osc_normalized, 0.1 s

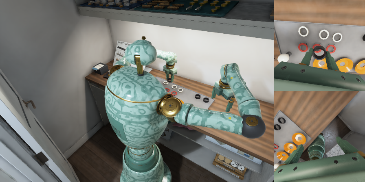R 370 -336 1087, -2 0 -100, -39 -92 1, 110. L 492 147 956, 0 0 -100, -4 -100 0, 42. Base. Camera -375 -602 1772, 44 64 -63, 77 -63 -10

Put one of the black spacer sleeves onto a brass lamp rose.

[0.000, 0.000, 0.000, 0.000, 0.000, 0.000, -1.00, -0.056, 0.127, 0.011, 0.002, -0.003, 0.039, 0.29, 0.000, 0.000, 0.000]
